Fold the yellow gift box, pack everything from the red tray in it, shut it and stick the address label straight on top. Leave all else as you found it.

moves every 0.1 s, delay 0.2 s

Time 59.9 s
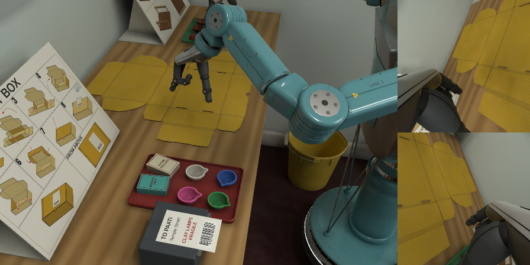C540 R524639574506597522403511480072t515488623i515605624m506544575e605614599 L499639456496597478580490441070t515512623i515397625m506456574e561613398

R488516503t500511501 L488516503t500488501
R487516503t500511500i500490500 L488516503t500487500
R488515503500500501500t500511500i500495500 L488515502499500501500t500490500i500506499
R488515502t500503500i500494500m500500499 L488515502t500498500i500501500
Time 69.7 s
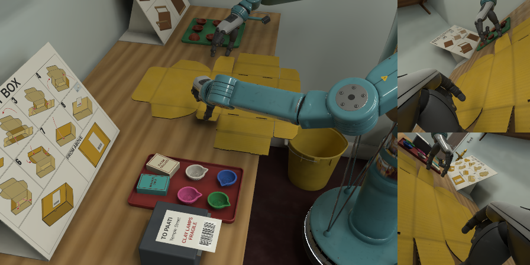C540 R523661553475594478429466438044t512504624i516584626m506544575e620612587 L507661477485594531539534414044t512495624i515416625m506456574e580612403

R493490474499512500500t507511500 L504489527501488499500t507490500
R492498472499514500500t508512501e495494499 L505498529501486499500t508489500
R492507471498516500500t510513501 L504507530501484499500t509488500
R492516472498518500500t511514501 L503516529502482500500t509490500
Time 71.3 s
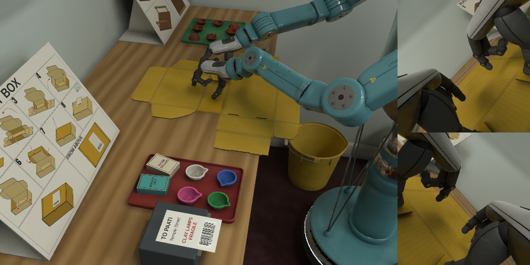C540 R515667529466594497406466493037t516512625i516584626m506544575e618625566 L509667503470594516583534456039t514490625i515416625m506456574e587625425

hold
R503491503501499500500t499488500i500505500 L501491496499501500500
R508472507501497498500t499482499i499510500e501489523 L505470490499504499500e490489478
R512459508501494498500t500484499 L514457486500505499500e491487468
R516463505501491496500t501494500 L524462485500504500500t501500500e499493467
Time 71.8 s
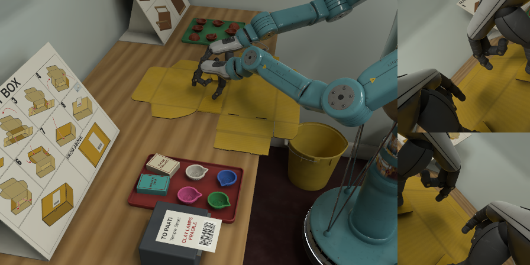C540 R516665529467594497406467492046t514504624i516587626m506544575e618623570 L510664502470594516583534455040t514492625i515416625m506456574e585624421

R517475502501488496500t501503501 L536478486501502503500t501499500e511506469
R517488499502485495500t501506501 L546493487503500505500t501498500
R517499496502483495500t501505501 L553502487504499507500
R517502494502483495500 L556505487505498508500
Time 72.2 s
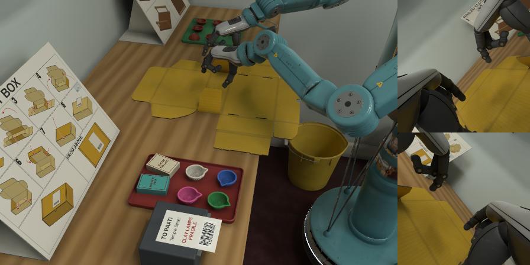C540 R522651531471596495407471479058t514495624i515594626m506544575e619616581 L521651496469593518580536452041t515492625i515416625m506456574e589625408

R518504494502483495500 L558506487505497508500
R518504494503482494500 L558506487505497508500e545519478
R518505495503482494500 L558506487504498508500e547515478
R517505494502482495500 L558507487504498508500e550513480
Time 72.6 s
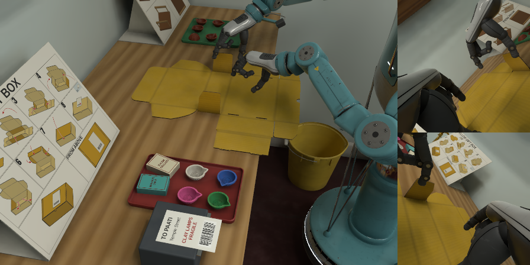C540 R530653529480598493413479455055t515499625i515594626m506544575e619612586 L544653490458588523576548457039t515491625i515416625m506456574e607635398

R517505494502482495500 L555510487505498509500e553509480
R517506493503482495500 L551514488506500511500e552504480
R516509493503483495500 L545520489507502512500e547499481
R514514491504483495500 L537528492507504513500e538496484
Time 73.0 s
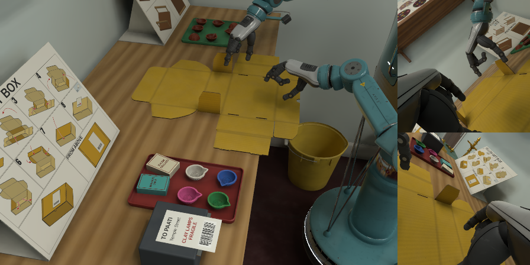C540 R537654526489599492426487434055t515499625i515594626m506544575e618608587 L566656485446580528571560463039t515491625i515416625m506456574e628638390

R511518490504483495500 L525534495506505510500
R510524489505482496500 L512537498503504506500
R508526489505483496500 L502529500
R507526489505485497500 L500514501
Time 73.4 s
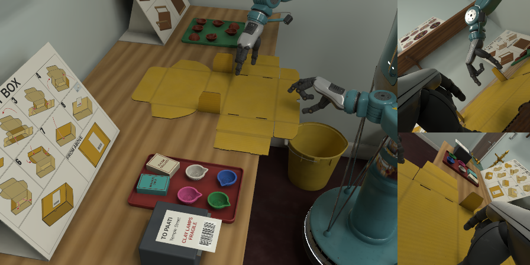C540 R543661522497600496445495417055t515499625i515594626m506544575e615609583 L579667482437568537558574465039t515491625i515416625m506456574e639638386

R506522492504489498500
R504518495502494499500
R501515498
R500514500
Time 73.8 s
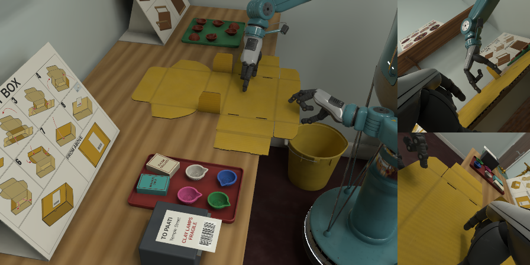C540 R546671519501600503462503408055t515499625i515594626m506544575e613612577 L579672483436567538557575465039t515491625i515416625m506456574e639638387

R500515501
R501515502
Ri500503500 L498501500
Ri500504499
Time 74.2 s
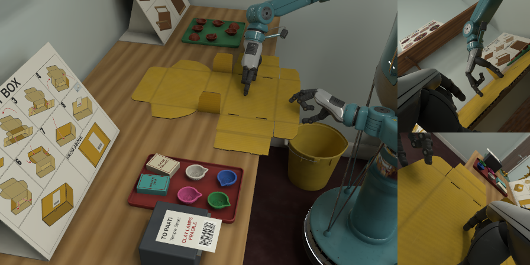C540 R546672518499600500463499407054t515499625i515592626m506544575e613613576 L580672483436567538557574465039t515491625i515416625m506456574e639638387

hold
hold
Ri500505499
L498501500
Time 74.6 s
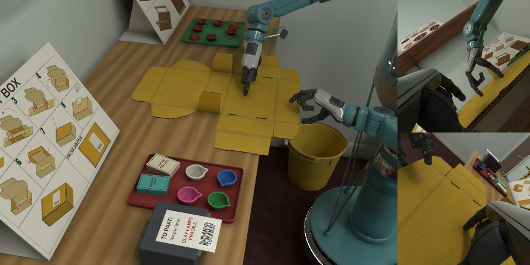C540 R546673518499600500462500407054t516499625i515592625m506544575e613613576 L580672483436567538557574465039t515491625i515416625m506456574e639638387

Rt499501499 L497501500
Ri500505500
Ri500505500
R501514501i499505500
hold
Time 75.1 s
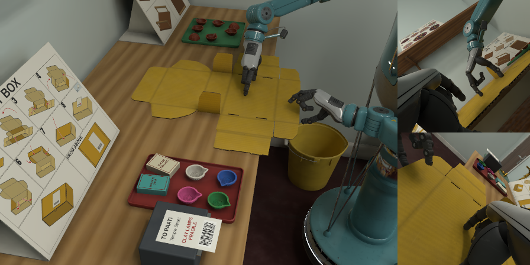C540 R546673518499600500462499407054t515499624i516593625m506544575e613613577 L579673483436567538557574465039t515491625i515416625m506456574e639638387

Ri499506499 L497500500
Rt499500501 L487500501
L479498503
L483488503500500499500
Ri499507499 L492477501499500498500
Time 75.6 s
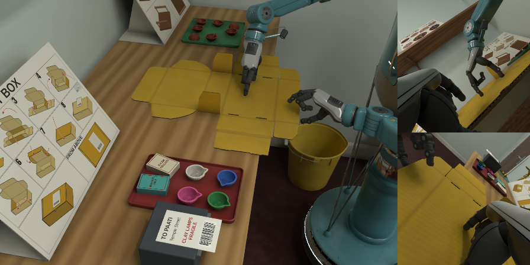C540 R546673518499600499462499407054t515499624i515593626m506544575e613613576 L576672483436567538557575465039t515491625i515416625m506456574e637639388

L493471501497500495500e491496494
L488471503496500492500e482497497
Ri499508499 L481473505495500491500
Rt498500500 L477477506495500491500t500494500
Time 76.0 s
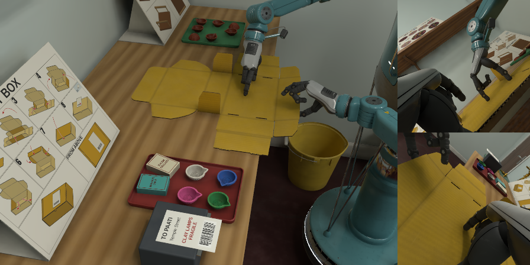C540 R546672518499600500462499407054t515500625i515593626m506544575e613613577 L572663484439571536561571463043t516494624i515416625m506456574e632638387

L474483507494500491500
Rt500505501i501495501m500500499 L472489508494500491500t499491500
Rt500513501i501484502m500500497 L470496508494501490500t499490500
Rt501522500i502475502 L468502508494500490500t499489499
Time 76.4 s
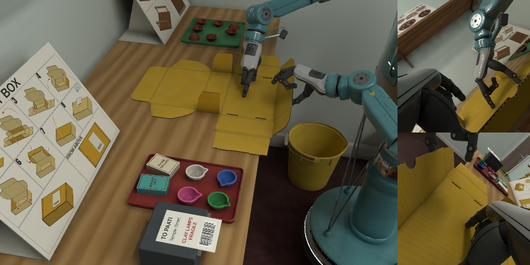C540 R546673518500600501462501407058t515499625i514600625m506544575e613613576 L564656486449581530569559458045t516496624i515416625m506456574e620637390

Rt501526500i502471502m500500497 L468508508494500491500t500489499e468492514
Rt501524500m500500497 L470513507495500491500
Rt501514500i502480501m500500497 L474516506495500492500t500492500
Rt501503500i502489500m500500497 L478516505496499493500
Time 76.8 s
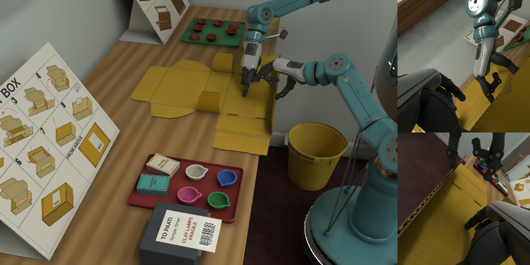C540 R546672517499600501462501407043t515509625i514592626m506544571e612612576 L552657489460589523576546453039t514490624i515416625m506456574e607634396

Rt500498500i501493500m500500497 L486512503t500495500
Rt500495500i501496500m500500497 Lt501495500
Rt500493500i501498500m500500497
Rt500492500i501500500
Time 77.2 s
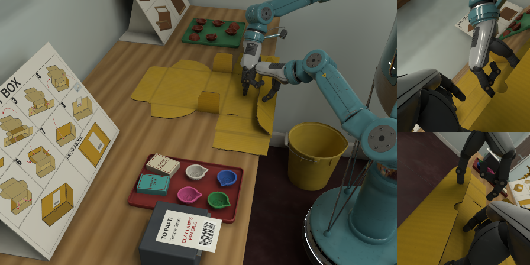C540 R545672517499600501462500407039t515512625i514589626m506544567e612612576 L546661490468593519579538452038t515490624i515416625m506456574e603633399

Rt500491500i501501500m500500501 Lt500495501
Rt500490500i501502500m500500503 L499499499500502500500
Rt500489499m500500504 L503487497499505499500t500496501
Ri501503500m500500503 L510480492499508498500
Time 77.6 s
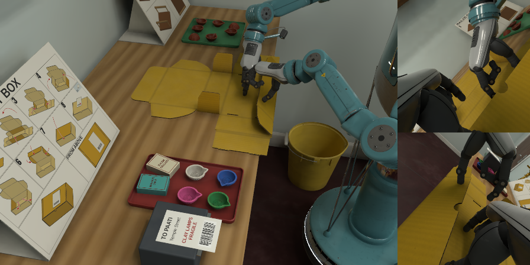C540 R545672517499600501462501407040t515512625i514590626m506544567e612612576 L547660490468593519579537451038t515489625i515416625m506456574e602632399

Rm500500503 L519482484498512498500
Rt500495500 L524488476498514498500t500499500
Rm500500502 L526493470498515497500
Rt500496500 L525498465498513497500t500501499
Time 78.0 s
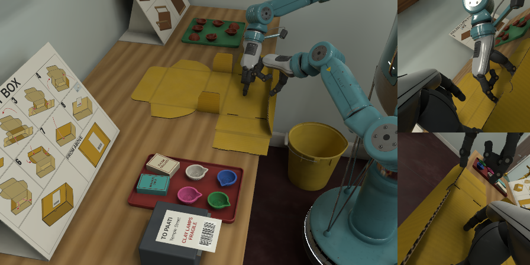C540 R546672518499600500462500407048t515505625i514592626m506544570e613613576 L554652485473594522571534438035t516487625i515416625m506456574e601625388

Rm500500501 L524502460499510498500t500503499e516462452
Rm500500501 L522507456499508498500t500504500
L520510453499506499500
L518513456500504499500
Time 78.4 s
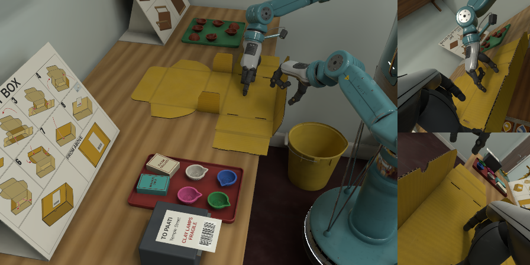C540 R546672518499600500462500407048t515504625i514591626m506544572e613613576 L565652469479595524560532427037t515489624i515416625m506456574e607610369

L515517461501502500500
L510524471502499501500
L504533484504495503500
Ri501502500m500500501 L499540494505492504500
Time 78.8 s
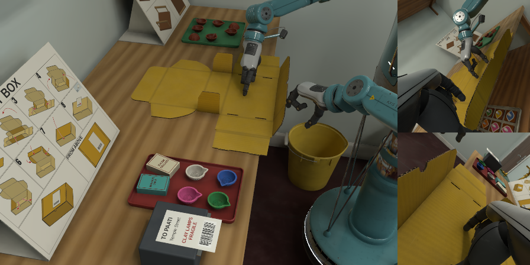C540 R546672518499600500462500407048t515504625i514591626m506544572e613613576 L572658453479594526558533426039t515491625i515416625m506456574e618597357

Rt500496500 L497543498505490505500
L497535499504491504500
L498519500
hold
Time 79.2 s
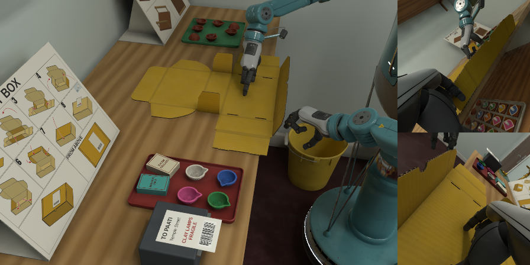C540 R546672518499600500462500407048t515504625i515592626m506544573e613613576 L571674451470591530564542436039t515491625i515416625m506456574e630613361

hold
hold
L486497501
L473494503
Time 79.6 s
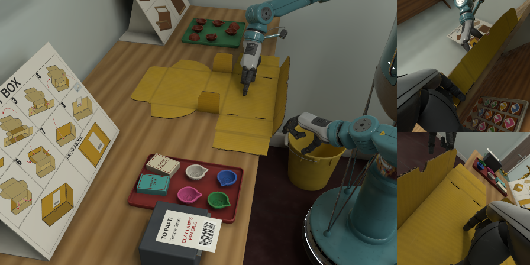C540 R545672518499600500462500407048t515504625i515592626m506544573e613613576 L571675451469590529565543437039t515491625i515416625m506456574e631614362

L467493507499500499500
L469493511498500498500
L472491517496498495500
L477489523494496493500
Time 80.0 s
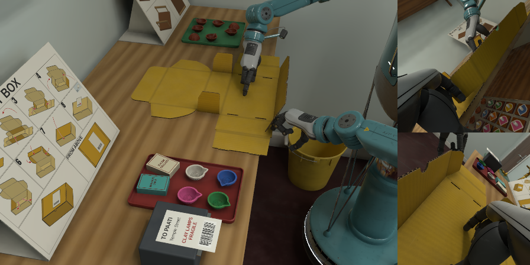C540 R546672518499600501462500407048t515504625i515592626m506544573e613613576 L560672454470591528565541436039t515491625i516417625m506456574e620613364

L485486527492494490500i499498500
L492485529490493489500
L499485530491491489500e468510531
L504486529492489489500
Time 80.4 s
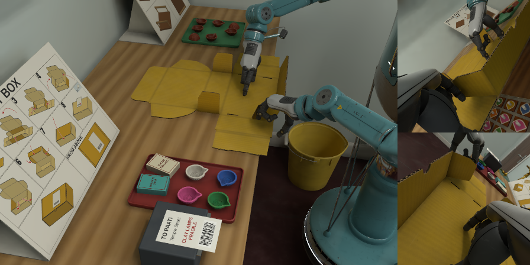C540 R545672518499600500462500407048t515504625i515591626m506544573e613613576 L553667464481597516574525438040t516491625i515416625m506456574e605615373

L509488527493487490500
L512490526494487491500
L515493525495487492500i501499500
L519496524496488493500
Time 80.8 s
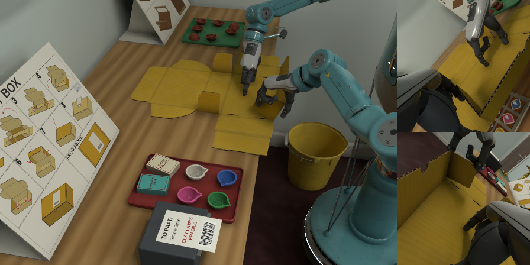C540 R545672518499600500462500407048t515504625i515591626m506544573e613613576 L558662475493600504586508450040t516491625i514415625m506456574e596621388

L523500521498490496500t500501500i501501500
L523502518499492498500t500496500i501506500m500500499
L507503513t500491499i501511499m500500497
L488503510t500486499i501514499
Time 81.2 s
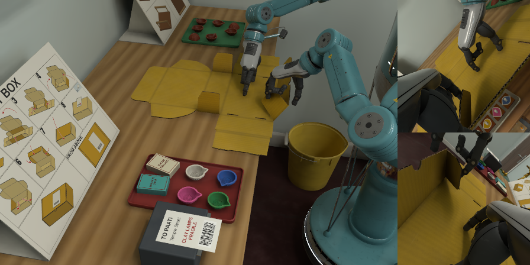C540 R545672518499600500462500407048t515504625i515592626m506544573e613613576 L567661483499600500593501464040t516491625i515416625m506456574e595628402

L477502509t500503500i500496500m500500501
L476502509i499489501
L476502509t500510500i499487501e490494509
L477502508t499506500e491494508
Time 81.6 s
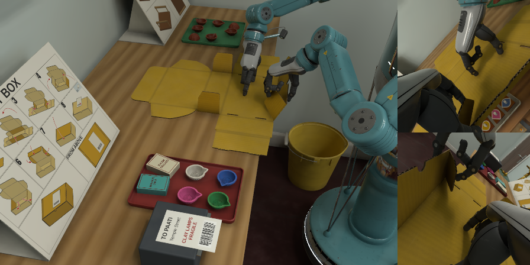C540 R546672518499600500462500407049t515504625i515592626m506544573e613613576 L561662487500600500593500465035t515488625i515418625m506456574e593628407

L485502505i500500499e495496505
L493501502i500503500
Lt500497500
Li500501500
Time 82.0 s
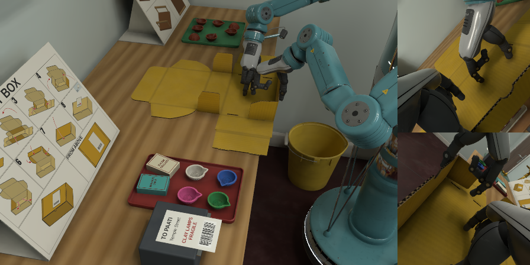C540 R546672518499600501462500407049t515504625i515592626m506544573e613612576 L555662489500600500593500464045t515496624i515414625m506456574e590626409

Lt500495500
Lt500494500
hold
Lt500494499
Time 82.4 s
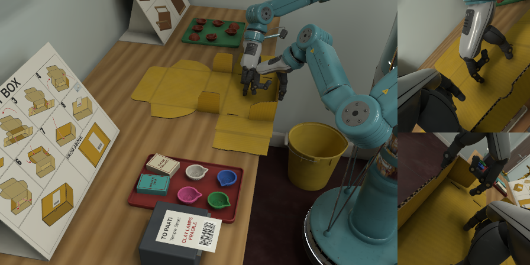C540 R546672518499600500462500407049t515504625i515592626m506544573e613612576 L555662489500600500593500464043t515494624i515416625m506456574e590626409

Lt500494499
hold
Lt501496500
hold
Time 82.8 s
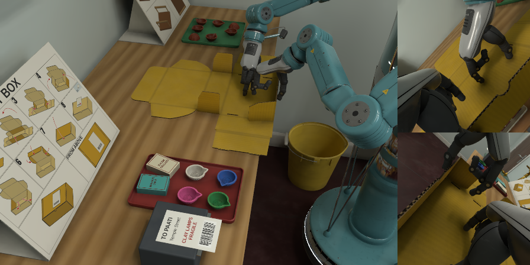C540 R546672518499600500462500407049t515504625i515592626m506544573e613612576 L555662489500600500593500464039t515490624i515416625m506456574e590626409

L504490497501504502500
L512476492502511505500
L514473483504514507500
L512478476505514508500
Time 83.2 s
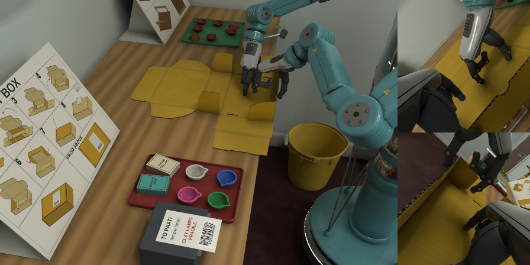C540 R545672518499600500462500407049t515504625i515592626m506544573e613612576 L557657488496600502591504458037t516489624i515415625m506456574e590625405

L507490467505512508500t499502501
L502501457506510508500
L497508450507508509500t500503500e534469434
L496512448507507509500e537462438
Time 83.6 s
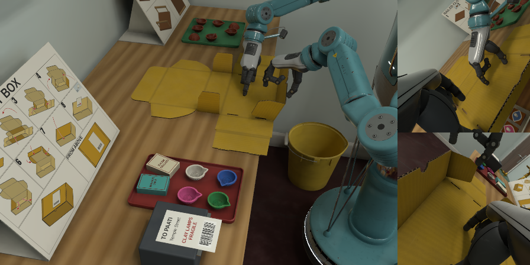C540 R545672518499600500462500407049t515504625i515592626m506544573e613612576 L560652475485598511581519444038t515489625i515415625m506456574e598619384

L493517451507505509500t500501500e535464452
L489524456506504508500
L485531464506503507500
L481537471505502506500
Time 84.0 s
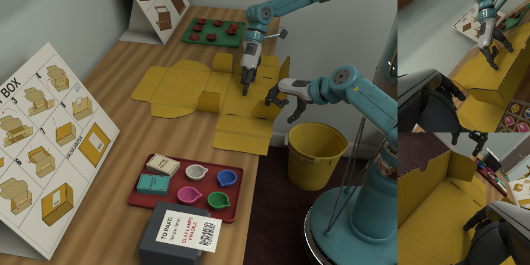C540 R546672518499600500462500407049t515504625i515592626m506544573e613613576 L557658455473594522572535440040t515491624i515415625m506456574e612605363

L482537481504501504500
L484532490
L489521496
hold
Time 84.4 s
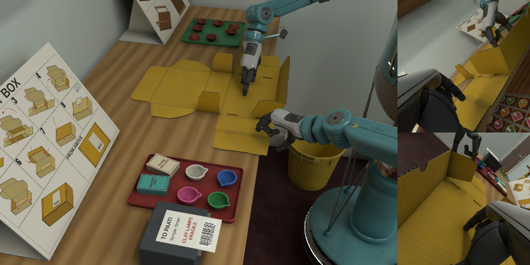C540 R546672518499600500462500407049t515504625i515592626m506544573e613613576 L551672446468591528569542441040t515491625i515415625m506456574e618609363

hold
hold
L499501501
hold
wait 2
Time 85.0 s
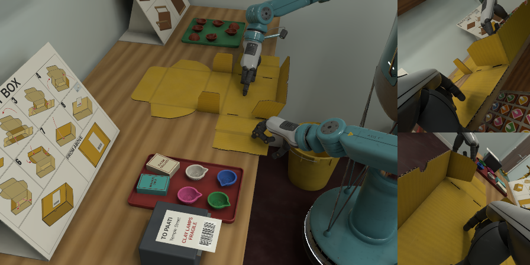C540 R545672518499600500462500407049t515504625i515592626m506544573e613613576 L549674446468591527569542441040t515491625i515415625m506456574e618611364

L498501501
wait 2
L491501502
L484499505
L486490506
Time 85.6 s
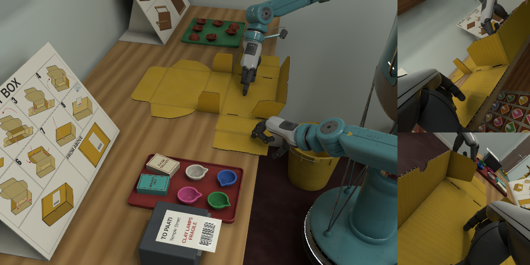C540 R546672518499600500462500407049t515504625i515592626m506544573e613613576 L549674446468591527569542441040t515491625i515415625m506456574e617611364

L494481505
L499474506
L500471508
L499467512t500498500
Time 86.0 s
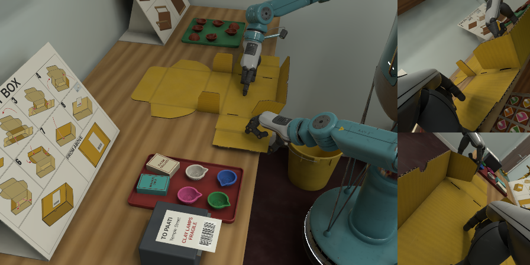C540 R546672518499600500462500407049t515504625i515592626m506544573e613613576 L545669448468591527569542441041t515492625i515415625m506456574e613607364

L500464516500502500500
L501463523501504501500t501496500
L502465528501506501500
L504469533501509502500t500495500
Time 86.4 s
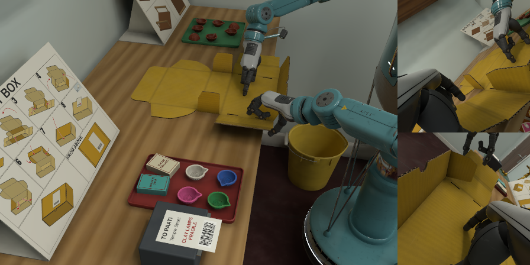C540 R545672518499600500462500407049t515504625i515592626m506544573e613613576 L546655453468591528568543440042t515493624i515415625m506456574e608602363

L505474537502511502500
L506481539502511501500t500496500e479502515
L507487538502511501500e478503518
L507492538502511501500e480506519
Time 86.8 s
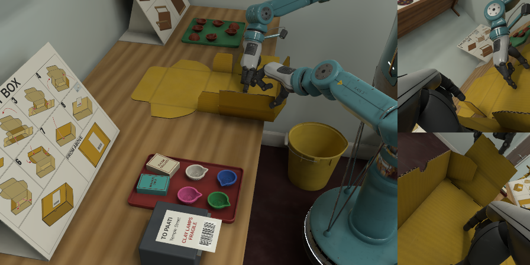C540 R545672518499600500462500407049t515504625i515592626m506544573e613613576 L548642468469589534558546433040t515491624i515415625m506456574e600602368

L508496534502510501500e484508519
L510499517e495505508
R503513503 L513502499501501500500e506502495
R503506503 L514504489t502499499
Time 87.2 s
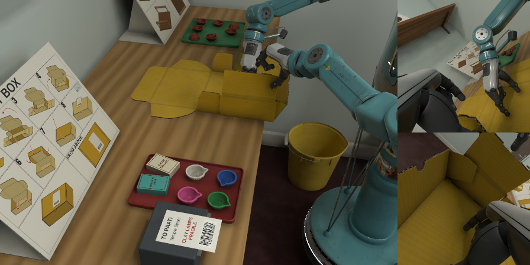C540 R545672518499600500462500407049t515504625i515592626m506544573e613612576 L552639482473588540547548426038t514489624i515415625m506456574e594604375

R503497503 L513503489500499500500t502500499
R502488501 L508501493500499500500t502501500
R500480500t500498499i501500500m500500501e496488505 Lt500502500
R499486500501501500500e497490504 Lt499502501
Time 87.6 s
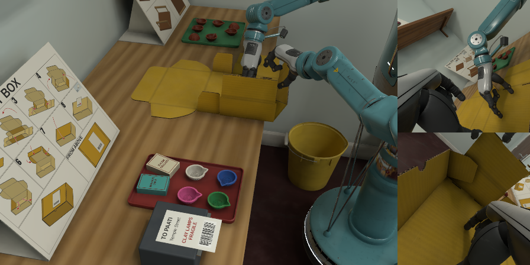C540 R546672519501600502462502407053t515501625i515594625m506544573e613612578 L557640479473587540548548427037t516488624i515415625m506456574e599604371

Rt500499500
Lt499501500
R500500500i499500500 L500501500
hold
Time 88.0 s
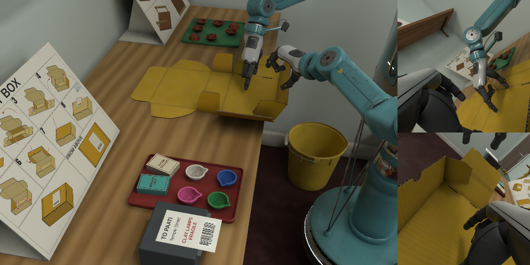C540 R546667519501600503461503408055t515499625i516594625m506544574e612609579 L558640478473587540548548427039t515490624i515415625m506456574e599604370

hold
hold
L501501499
hold
L501500499
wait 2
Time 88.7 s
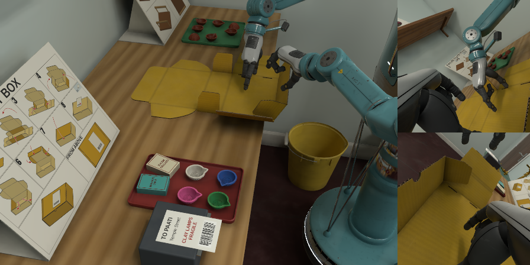C540 R546667518501600503461503408055t515499625i515594625m506544574e612609579 L558640478473587540548548427039t515490624i515415625m506456574e599604370

hold
Lt500501501i500499501m500500501
Lt500505501i501494501m500499511
Lt500513501i504486501m499491532
Lt500518499i505482499m498462547
Lt500516498i505486498m498441538
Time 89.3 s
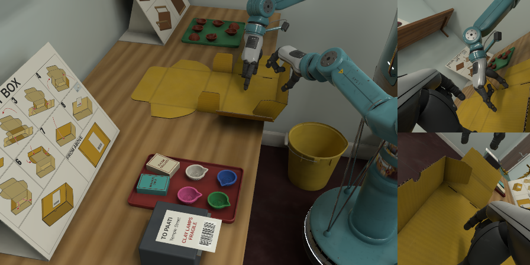C540 R546667518501600503461503408055t515499625i515594625m506544574e612609579 L558640478473587540548548427049t515496625i516408627m506456587e599604370

Lm499447518
Lm500473502
Lm500489499
hold
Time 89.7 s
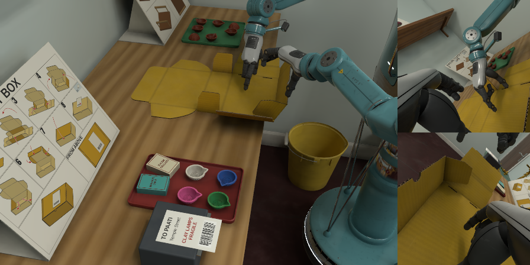C540 R546667518501600503461503408055t515499625i515594625m506544574e612609579 L558640478473587540548548427096t515512623i521396625m504398625e599604370

R498490503t500504500i500495500 L497501504495500496500t500496501i500505500m500506500
R494472509500499500500t500510500i500489500 L493503512486500491500m500505500
R486462518499498501500t500511500i500488500 L490504517480500487500t500494501i500503500m500505500
R479465528499497502500t500510500i500488500 L489505519477501485500t500494500m500504500
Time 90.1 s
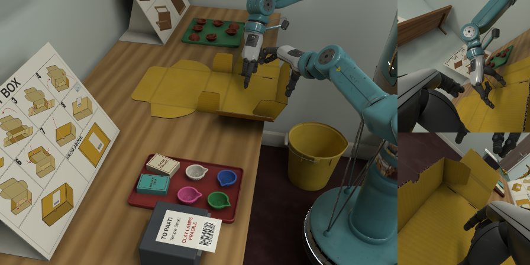C540 R545662520501600503462503408048t515503625i515589625m506544574e611607580 L557641480478592533551539423093t515509624i521402627m504400625e594602374

R474477534501496506500t500510500i500488500 L489506520479504487500t500496500
R469489536502495511500t500509500i500488500 L490506522482509490500i500495498
R468497536503495514500t500509500i500488500 L490508524487515493500t500494501i500496499m500502500
R468501535503496515500t500509500i500494500 L489509526492521496500t500499500i500493498m500500501
